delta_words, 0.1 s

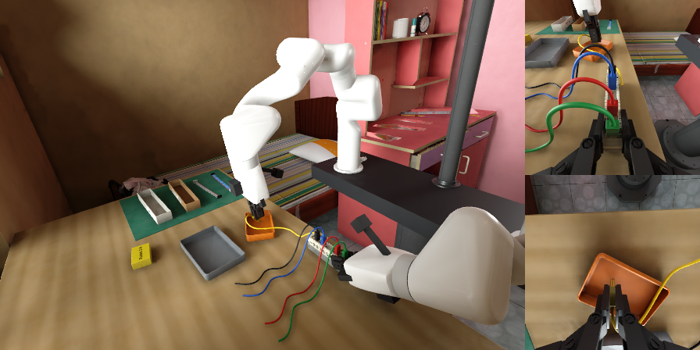R -56 418 679, 10 99 7, 53 0 -85, 7. L 143 439 470, -49 42 76, 84 0 54, 19. Camera 471, -4 41 91, 100 9 0

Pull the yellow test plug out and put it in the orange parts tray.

R right 0 open 23 L open 18
